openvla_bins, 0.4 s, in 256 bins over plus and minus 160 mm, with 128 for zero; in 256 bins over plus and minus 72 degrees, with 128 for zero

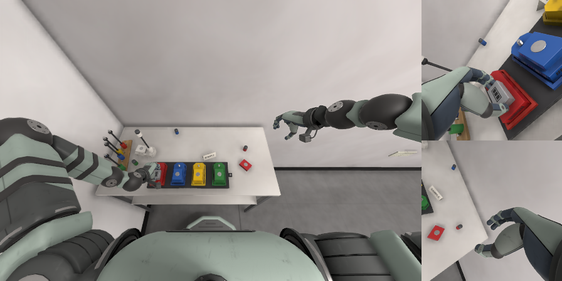R 270 -34 534, 0 56 83, -42 -76 50, 43, tips 13 11 104, 20 67 106, 6 67 105, -8 34 55. L -280 171 721, -2 56 83, -2 83 -56, 41, tips 13 -11 105, 20 -65 105, 5 -65 105, -8 -36 47. Base. Head 0 56. Camera 1556, 0 -56 -83

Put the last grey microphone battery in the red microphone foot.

128 128 128 128 128 128 138 128 128 128 128 128 128 128 128 128 128 128 128 128 132 133 128 128 128 85 128 128 128 128 128 128 128 128 128 128 128 128 128 128 128 128 128
